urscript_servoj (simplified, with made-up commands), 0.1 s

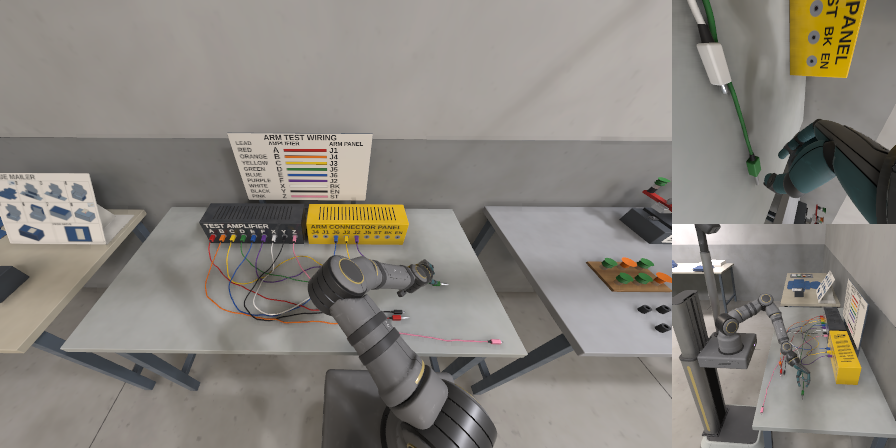R joints -47 71 -57 118 4 -15 13, 492 -173 46, -4 -71 -71, 100 -5 0, 14, tips 13 20 104, 12 58 105, 5 36 62. Torso joints 585. Base. Camera 22 161 760, 71 2 -70, 3 -100 0
servoj([-0.8163, 1.2328, -0.9942, 2.0582, 0.0661, -0.2584, 0.2278])
rq_move(210)
set_thumb([0.013, 0.020, 0.104])
set_index([0.012, 0.058, 0.105])
set_middle([0.005, 0.036, 0.062])
set_torso([0.585])
set_base([0.000, 0.000, 0.0000])

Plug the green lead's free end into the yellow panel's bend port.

servoj([-0.7907, 1.2641, -0.9798, 2.0363, 0.0742, -0.2741, 0.2331])
rq_move(209)
set_thumb([0.013, 0.021, 0.104])
